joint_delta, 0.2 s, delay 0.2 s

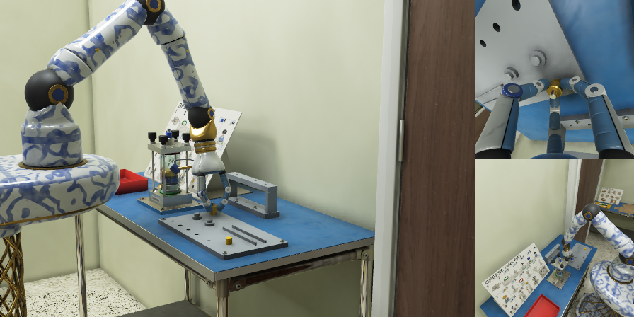R joints -7 46 -6 114 -26 23 -4, 473 -45 26, 0 -24 -97, 86 49 -12, 20, tips 0 -18 146, 16 9 147, -15 9 147. Torso joints 582. Base. Camera -327 -1491 472, 51 84 -19, 85 -52 0

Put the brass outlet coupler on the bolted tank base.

R521403525516518580462484t500512495i484492492m517490490 B500500500
